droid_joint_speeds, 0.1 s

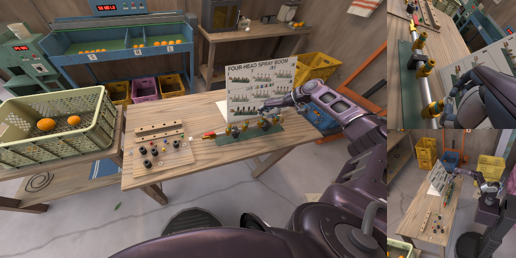R joints 67 71 -72 64 119 -65 -66, 498 -425 110, 0 1 -100, 66 75 1, 7, tips 14 25 90, 15 51 92, 6 37 56, -9 35 50, -18 34 46. Torso joints 660. Base. Head -9 52. Camera 124 -15 566, 61 -10 -79, -16 -99 0

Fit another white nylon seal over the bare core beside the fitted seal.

[-0.06, 0.00, 0.01, -0.01, 0.03, 0.04, -0.05, 0.97, 0.000, 0.000, 0.000, 0.000, 0.000, 0.000, 0.000, 0.000, 0.000, 0.000, 0.000, 0.000, 0.000, 0.000, 0.000, 0.000, 0.000, 0.000, 0.00, 0.00, 0.00]
